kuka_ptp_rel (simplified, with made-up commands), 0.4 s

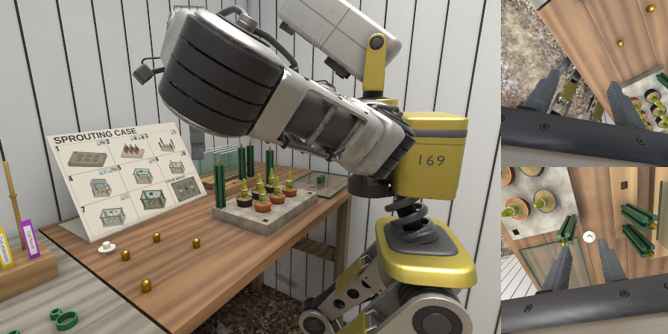R joints 118 63 -95 112 -70 104 -19, 375 -272 1018, 0 0 -100, 94 -33 0, 36. L joints 122 58 -89 113 -63 108 -94, 350 240 1062, 0 0 -100, 44 -90 0, 64. Torso joints 326. Base. Camera 93 696 1156, 31 -92 -25, -95 -32 -2

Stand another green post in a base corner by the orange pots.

R: PTP_REL {A1 -3.73, A2 -7.48, A3 -2.57, A4 -21.37, A5 -5.49, A6 -1.61, A7 -14.34}
R: GRIP(38.6)
L: PTP_REL {A1 0.10, A2 0.04, A3 0.05, A4 0.02, A5 0.09, A6 0.08, A7 0.03}
